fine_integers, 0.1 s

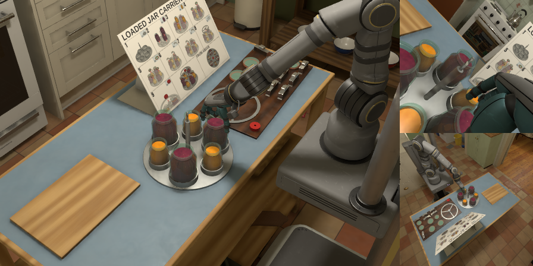R 382 178 937, 0 2 -100, 100 -3 -1, 47, tips 13 -2 105, 13 80 106, 5 36 61. Base. Camera -148 986 1816, 42 -59 -69, -81 -59 0
38198,17826,93730,-22464,-21733,-142,4734,1290,-175,10470,1269,8028,10568,522,3609,6103,0,0,0

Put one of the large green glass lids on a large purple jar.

42199,11414,94597,-23165,-21007,-144,4750,1288,-176,10471,1275,7988,10564,523,3619,6135,1,1,1
